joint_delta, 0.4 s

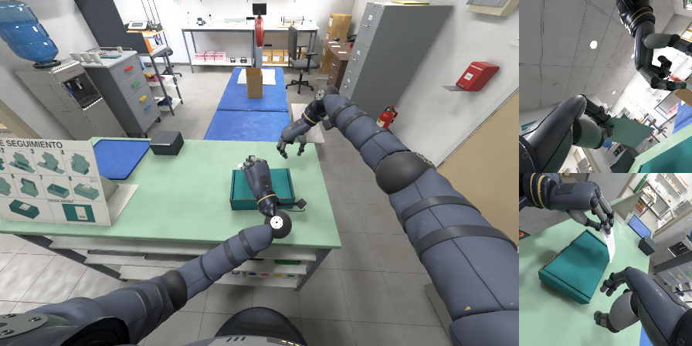R joints 80 9 -64 36 93 -86 -73, 662 -72 152, 1 -12 -99, -12 99 -12, 36, tips 15 21 124, 24 72 125, 6 72 125, -10 40 66, -21 39 60. L joints 21 4 -55 100 -83 -83 61, 557 75 181, 75 54 -38, -42 -5 -91, 0, tips 16 -42 123, 24 -51 125, 6 -50 125, -10 -43 56, -22 -42 51. Torso joints 747. Base. Head 5 47. Camera 130 7 598, 68 6 -73, 9 -100 0

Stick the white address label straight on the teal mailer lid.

R500500500501500500501501t500500500i500500500m500500500r500499500l499500500 L536447472421498478519500t506462476i494519489m497521486r500500500l501500500 B500500500
